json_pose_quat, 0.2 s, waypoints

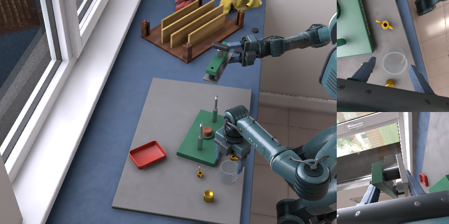R 499 -137 215, 91 41 0, 0 0 -100, 52. L 423 277 92, 2 -1 -100, -83 56 -2, 76. Base. Camera 429 1337 1305, 13 -71 -69, -98 -19 1
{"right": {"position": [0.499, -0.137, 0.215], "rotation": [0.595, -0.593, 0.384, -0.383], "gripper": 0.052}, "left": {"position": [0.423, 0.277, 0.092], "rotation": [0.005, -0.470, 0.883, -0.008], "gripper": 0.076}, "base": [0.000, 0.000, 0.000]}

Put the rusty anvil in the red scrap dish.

{"right": {"position": [0.499, -0.136, 0.220], "rotation": [0.606, -0.582, 0.385, -0.382], "gripper": 0.012}, "left": {"position": [0.436, 0.251, 0.106], "rotation": [0.045, -0.394, 0.918, -0.024]}}
